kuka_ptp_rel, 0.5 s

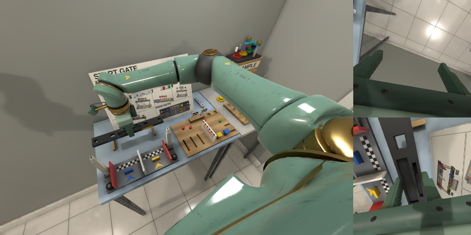R joints 96 21 -97 87 -123 97 -44, 526 -75 100, 1 0 -100, 99 -17 1, 37. L joints 141 58 -128 105 -102 100 -172, 475 338 249, 0 0 -100, 0 100 0, 110. Torso joints 278. Base. Camera 155 -46 531, 54 -39 -74, -58 -81 0

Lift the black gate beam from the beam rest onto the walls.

R: PTP_REL {A1 5.56, A2 3.60, A3 5.41, A4 21.08, A5 0.39, A6 9.36, A7 12.74}
R: GRIP(27.3)
L: PTP_REL {A1 -0.28, A2 -0.10, A3 0.00, A4 -0.13, A5 0.03, A6 -0.21, A7 0.06}
SET_torso({t1 1.0})
